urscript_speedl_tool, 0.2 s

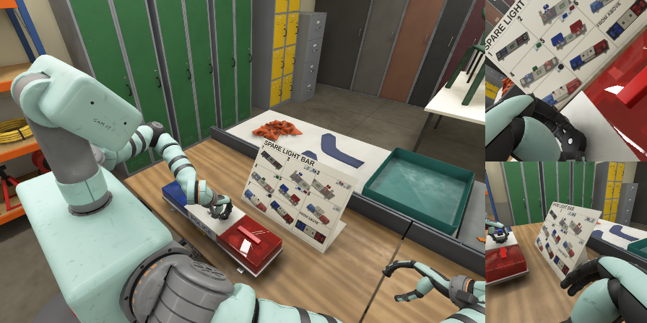R 358 592 321, -70 71 4, 6 0 100, 49, tips 12 8 105, 18 70 106, 3 70 105. L -76 700 647, 0 100 0, -64 0 -77, 20, tips 12 -23 104, 17 -57 105, 3 -54 105. Base. Camera 806, -1 57 82, 100 1 0

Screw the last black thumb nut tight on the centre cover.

speedl(in_tool([0.000, 0.000, 0.000, 0.00, 0.00, 0.00]), a=5) # right
rq_move(100) # right
set_thumb([0.000, 0.000, 0.000]) # right
set_index([0.000, 0.000, 0.000]) # right
set_middle([0.000, 0.000, 0.000]) # right
speedl(in_tool([-0.002, 0.000, 0.000, 0.00, 0.00, 0.66]), a=5) # left
rq_move(237) # left
set_thumb([0.005, -0.008, -0.001]) # left
set_index([0.000, 0.000, 0.000]) # left
set_middle([0.001, 0.005, 0.000]) # left
set_base([0.000, 0.000, 0.00])
